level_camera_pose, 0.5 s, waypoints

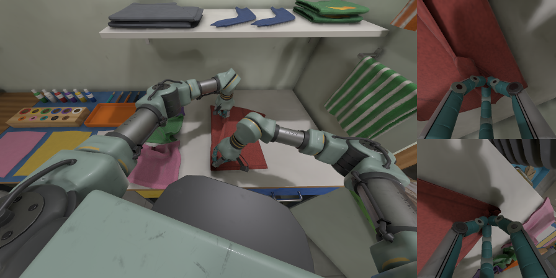R 35 536 289, -42 91 -1, -91 -42 -3, 2, tips 0 -6 147, 8 7 148, -9 6 148. L 80 533 590, -1 97 24, -100 -3 7, 1, tips 0 8 147, 8 -5 147, -7 -5 148. Base. Head 18 52. Camera 1313, 0 79 61, 100 0 0
R509634322458591499409458497002t500500500i500500500m500500500 L520633397499597524400497507001t500500500i500500500m500500500 B500500500 E500500

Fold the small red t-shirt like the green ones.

R508632322458591499409458497025t500523485i473482478m528483478 L514623397499595531401496510027t500477485i471516478m530518476 E499500
